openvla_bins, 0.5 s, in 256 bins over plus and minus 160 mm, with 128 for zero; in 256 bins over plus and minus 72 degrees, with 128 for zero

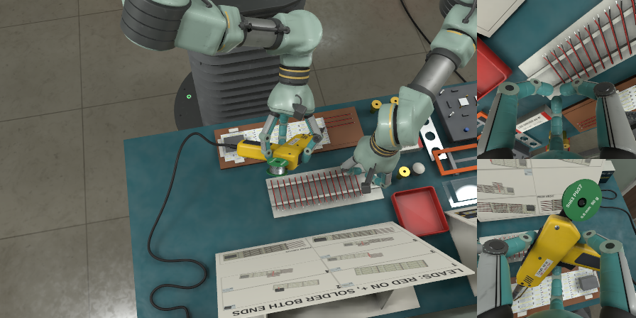R 100 -15 862, -5 92 40, -89 -22 40, 63, tips 0 -42 146, 33 19 146, -34 20 146. L 296 30 967, 0 40 92, -99 9 -4, 13, tips 0 14 133, 12 -7 133, -13 -7 133. Base. Camera 951, -2 -38 -92

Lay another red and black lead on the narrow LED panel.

116 147 111 128 128 128 87 128 128 128 128 128 128 128 128 128 126 136 131 129 127 124 23 128 128 128 128 128 128 128 128 128 128 128 128
